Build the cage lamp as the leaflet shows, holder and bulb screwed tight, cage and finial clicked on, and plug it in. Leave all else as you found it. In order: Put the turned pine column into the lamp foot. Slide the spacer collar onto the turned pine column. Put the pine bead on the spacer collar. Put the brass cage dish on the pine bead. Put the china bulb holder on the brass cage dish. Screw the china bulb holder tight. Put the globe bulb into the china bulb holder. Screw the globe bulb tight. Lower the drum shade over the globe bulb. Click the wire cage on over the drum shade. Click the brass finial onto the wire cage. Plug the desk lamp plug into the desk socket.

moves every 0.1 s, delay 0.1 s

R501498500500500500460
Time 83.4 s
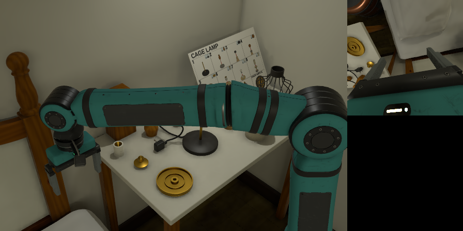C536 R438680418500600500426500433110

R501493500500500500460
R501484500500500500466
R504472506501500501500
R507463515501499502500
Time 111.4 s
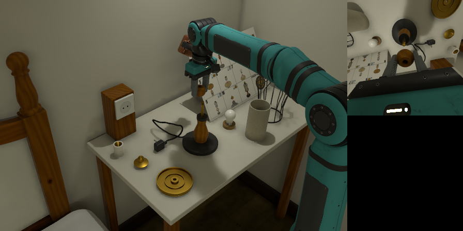C536 R525679524499600500425500434041

R505510493
hold
hold
hold
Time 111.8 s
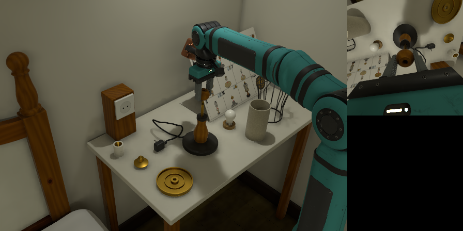C536 R527681522500600500425500434041

hold
R500504499
R500509498
R500512498
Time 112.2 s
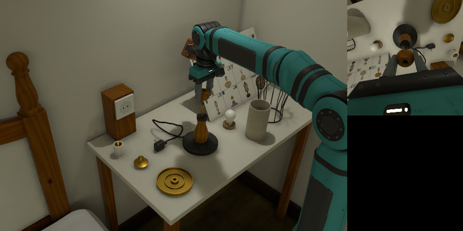C536 R527682521500600500425500434041

R500513498
R500517499
R500524499
R500531499
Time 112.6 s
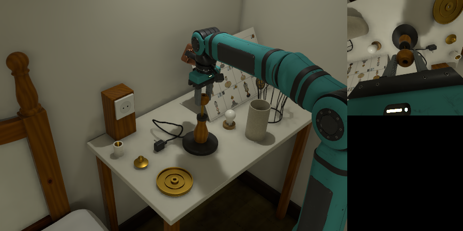C536 R527687521500600500425500433041

R500533499
R501529499
R501521499
R501512499
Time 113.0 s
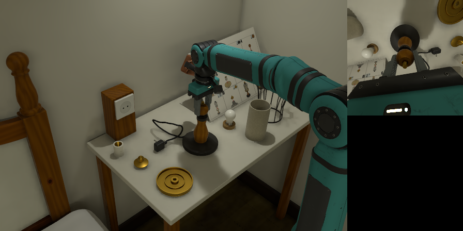C536 R527698521500600500425500433041

hold
hold
hold
hold
R500499499500500500516
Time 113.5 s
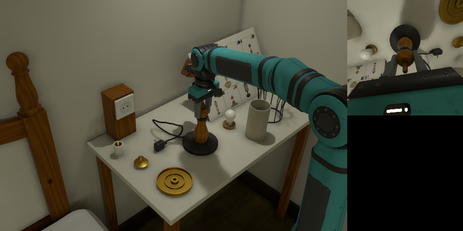C536 R527700521500600500425500434041

hold
hold
hold
R500497499
R500490499
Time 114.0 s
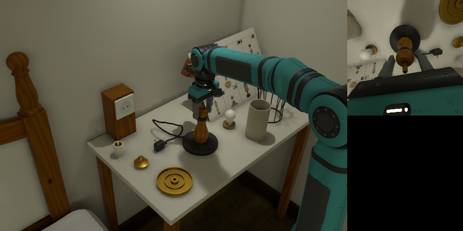C536 R527700521500600500425500434057

R500480499
R501465499
R500451499
R499441496
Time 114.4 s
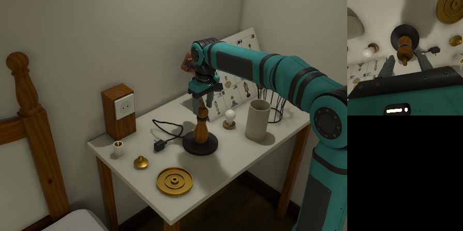C536 R527693521500600500425500434057

R496439490
R489455475
R482476462
R477504453
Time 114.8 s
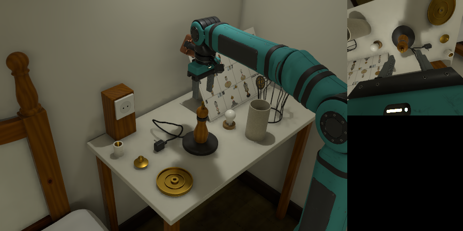C536 R524675515500600500425500433057

R476524452
R478538453
R479543454
R479545455
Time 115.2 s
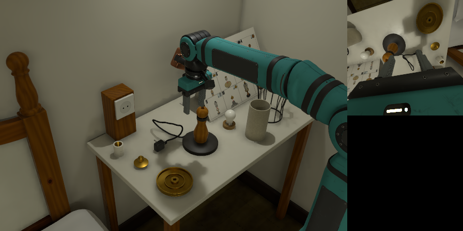C536 R517683501500600500425500433057

R479545455
R479545455
R479544455
R479545456
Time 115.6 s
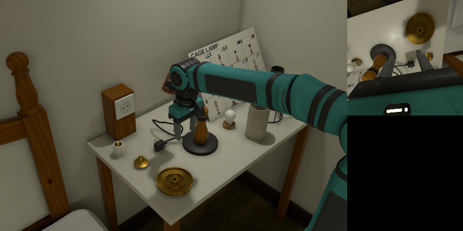C536 R509701484500600500425500433057

R480545458
R484547465
R488547474
R494541485
